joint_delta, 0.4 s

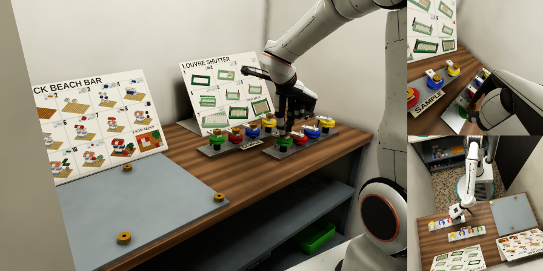R joints 11 8 114 -60 53 73, 581 -207 917, 0 -1 -100, 37 -93 1, 11, tips 20 42 176, 22 86 178, 10 63 99, -14 59 88, -31 58 80. Torso joints 427. Base. Camera -155 471 1330, 81 -41 -41, -45 -89 -1

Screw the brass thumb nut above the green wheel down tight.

R499500499501501499505t494497500i509503500m500500499r500500499l500500500 B500500500
